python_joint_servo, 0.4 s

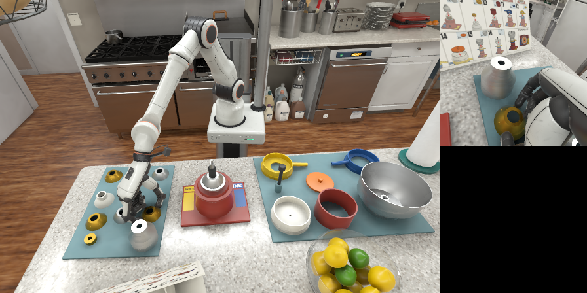R joints 30 26 106 49 18 -40, 677 -248 932, 18 29 -94, 82 -58 -3, 35, tips 24 27 160, 22 105 160, 9 62 105, -14 57 94, -30 55 85. Torso joints 529. Base. Camera 1152 64 1653, -76 -9 -64, -9 100 -3
arm.servo_j([0.526, 0.454, 1.851, 0.849, 0.319, -0.705])
arm.gripper.move(0.035)
arm.move_thumb(0.024, 0.027, 0.160)
arm.move_index(0.022, 0.105, 0.160)
arm.move_middle(0.009, 0.062, 0.105)
arm.move_ring(-0.014, 0.057, 0.094)
arm.move_little(-0.030, 0.055, 0.085)
torso.move(0.529)
base.move(0.000, 0.000, 0.000)

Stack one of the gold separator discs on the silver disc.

arm.servo_j([0.524, 0.446, 1.855, 0.836, 0.317, -0.689])
arm.gripper.move(0.019)
arm.move_thumb(0.023, 0.049, 0.157)
arm.move_index(0.025, 0.084, 0.156)
arm.move_middle(0.009, 0.061, 0.100)
arm.move_ring(-0.014, 0.057, 0.089)
arm.move_little(-0.029, 0.056, 0.080)
